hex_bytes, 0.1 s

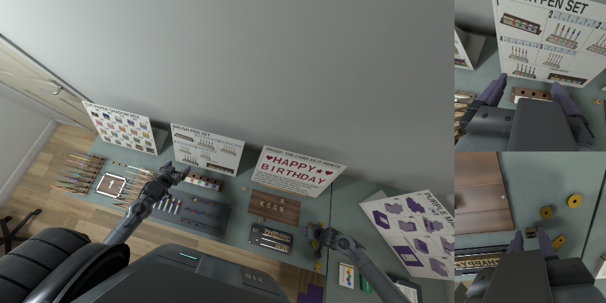R 458 963 -157, 0 100 0, 98 0 -19, 33. L -250 777 173, 18 74 65, 96 0 -26, 94. Base. Camera 1005, 0 95 31, 100 0 0

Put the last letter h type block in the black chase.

7F98008028017FF81BA5E800800800800800800000800800800
